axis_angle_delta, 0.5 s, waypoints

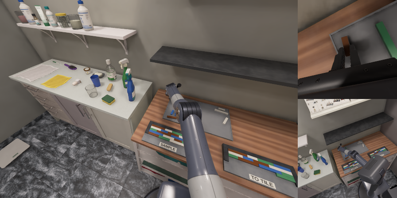R 783 280 850, 52 -7 -85, -14 -99 0, 15. Base. Camera 18 188 1535, 67 29 -69, 40 -92 0

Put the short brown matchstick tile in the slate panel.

position: -9.7 -15.7 2.7; rotation: 0.00 0.00 -1.00 21.1; gripper: 0.0
base: 0.0 0.0 0.0
